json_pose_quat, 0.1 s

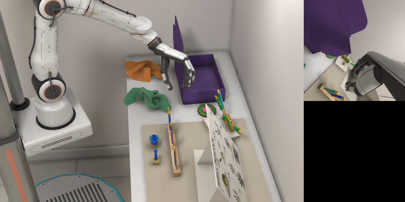R 571 -153 234, -16 -49 -86, 95 -32 1, 40, tips 30 37 177, 29 93 178, 6 102 178, -17 103 172, -39 106 155. Base. Camera -169 -1510 1440, 32 70 -64, 90 -44 -3
{"arm": {"position": [0.571, -0.153, 0.234], "rotation": [0.160, 0.784, 0.560, -0.216], "gripper": 0.040, "thumb": [0.030, 0.037, 0.177], "index": [0.029, 0.093, 0.178], "middle": [0.006, 0.102, 0.178], "ring": [-0.017, 0.103, 0.172], "little": [-0.039, 0.106, 0.155]}, "base": [0.000, 0.000, 0.000]}

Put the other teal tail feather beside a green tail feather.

{"arm": {"position": [0.539, -0.149, 0.196], "rotation": [0.195, 0.784, 0.531, -0.257], "index": [0.029, 0.094, 0.177]}}
